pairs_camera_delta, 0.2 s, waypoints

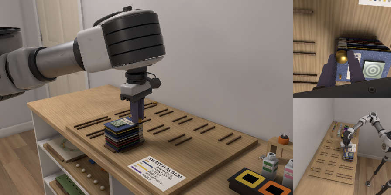R -29 66 876, 2 95 32, -55 27 -79, 21. Base. Camera 448, -2 -95 -32

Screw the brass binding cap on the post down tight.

position x=+0 y=+0 z=+0 rotation rx=+0.0 ry=+0.4 rz=+0.1 grip=+9 | base forward=+0 left=+0 turn_left=+0.0
